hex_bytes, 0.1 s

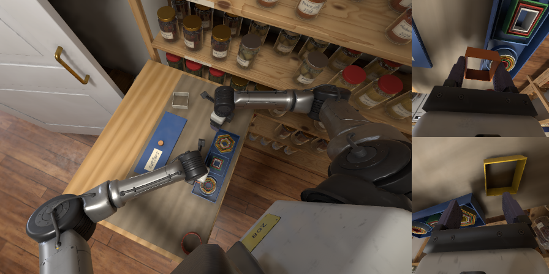R 65 713 314, 0 100 -1, 56 1 83, 81. L -39 695 82, 0 100 0, 91 0 -41, 56. Base. Camera 795, 0 95 32, 100 0 0

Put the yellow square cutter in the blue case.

8598A07F48007F88552428E48AA7FD7FD7F17F18BA800800800
